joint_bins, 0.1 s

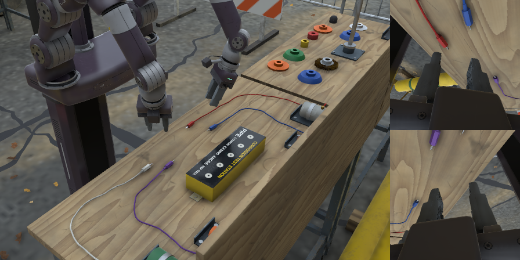R joints -2 27 16 102 22 48 41, 409 -113 154, -20 28 -94, -82 -57 1, 38. L joints 4 34 19 95 22 50 34, 420 151 120, -23 -30 -92, 82 -58 -1, 37. Torso joints 772. Base. Camera 1085 -812 863, -49 63 -60, 79 61 0

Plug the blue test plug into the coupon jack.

132 134 131 125 141 127 124 103 132 134 129 125 138 130 128 102 128 128 128 128
